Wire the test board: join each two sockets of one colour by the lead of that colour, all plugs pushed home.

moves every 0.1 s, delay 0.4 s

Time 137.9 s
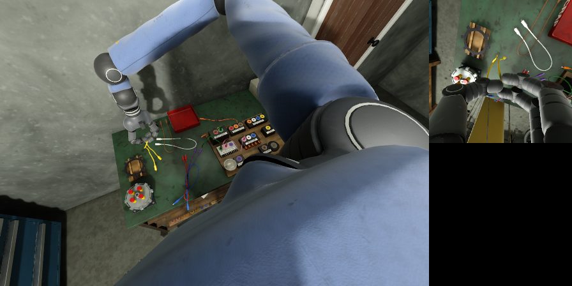C558 R418670360500600492574505567000t500493657i515511657m485504659e511545409 E461558

R475533528
R476534527
R477535526
R478536525
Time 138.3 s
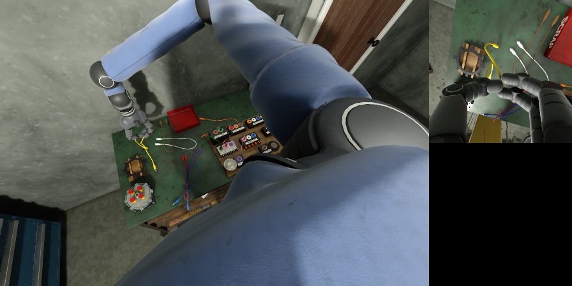C558 R408681372501600498574501567000t500493657i515511657m485504659e500550406 E461558

R480538523
R482540521
R483541519
R485540517
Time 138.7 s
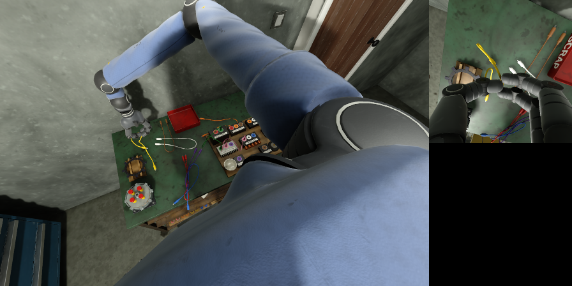C558 R395699385501600499574500567000t500493657i515511657m485504659e491560402 E461558

R487538515
R491531511502500501500
R495522505
R498511502t500509494
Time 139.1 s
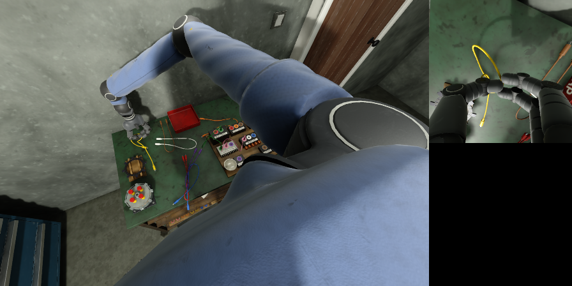C558 R387717395501600499575500567000t500493657i515511657m485504659e481572397 E461558

hold
hold
hold
hold
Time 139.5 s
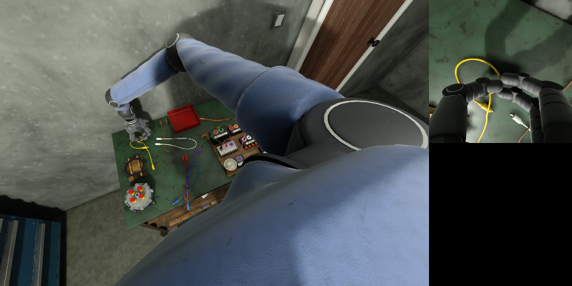C558 R384730399500600500575500567000t500494657i515511657m485504659e475582391 E461558

hold
hold
Rt500504497i500499500m500496497
Rt500494500i500504502m500506500
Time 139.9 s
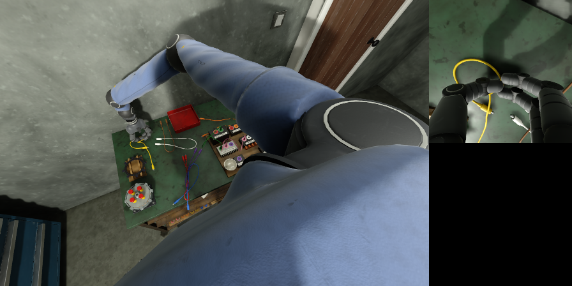C558 R383730399500600500575500567000t500494657i515511657m485505660e474583391 E461558

Rt500487502i500507503m500513501
Rt500486502i500508503m500515501
Rt500487502m500514501
Rt500495500m500505500
Rt500499500i500501500m500501500
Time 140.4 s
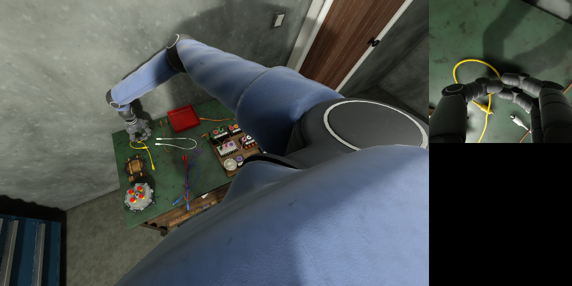C558 R383730399500600500575500567000t500492656i515512658m485506659e475583391 E461558

Rt500499500i500503500m500501500
R500496498
R500492498
R500485499m500501500
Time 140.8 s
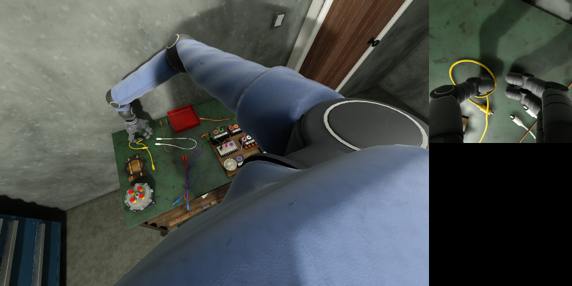C558 R383730399500600500575500567019t500478658i515519660m485520660e475583391 E461558

R500479499
R500475499
R500474498
R500482499
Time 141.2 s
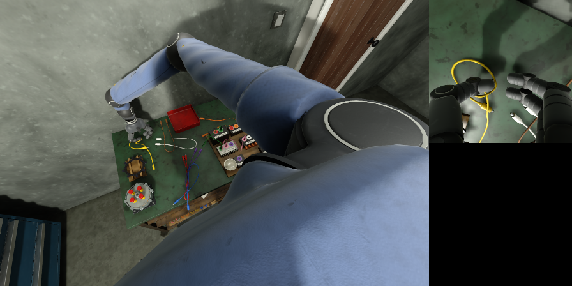C558 R384728399500600500574500567021t500477658i515521660m485521660e475582391 E461558

hold
hold
hold
hold
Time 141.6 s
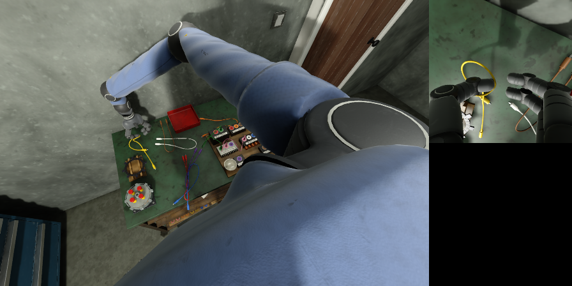C558 R383718399500600501575500567022t500477658i515521660m485521660e477575394 E461558

R500502499t500492500i500508500m500508500
R501506499t500496500i500504500m500504500
R501506499t500489502i500511500m500511500
R501504499t500498500i500502500m500502500
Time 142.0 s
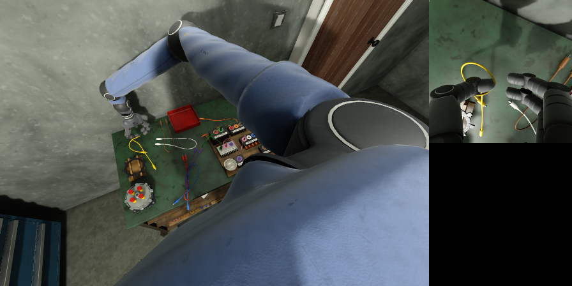C558 R383718399500600500575500567022t500477658i515521660m485521660e477574394 E461558

R502501499t500492502i500509503m500509503
R503499500t500491508i500515515m500515515
R502497500t500480517i500521517m500521517
R501497500t500480515i500515511m500515511
